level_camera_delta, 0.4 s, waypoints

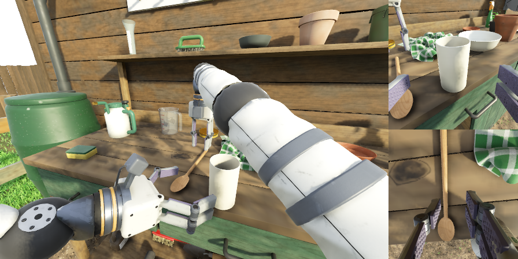R 25 225 478, -3 100 -4, 91 1 -41, 39. L -4 225 257, 79 22 57, 59 1 -81, 120. Camera 326, 0 34 94, 100 0 0

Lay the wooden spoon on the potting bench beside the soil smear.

R501500498498500499500 L500502500499499500500
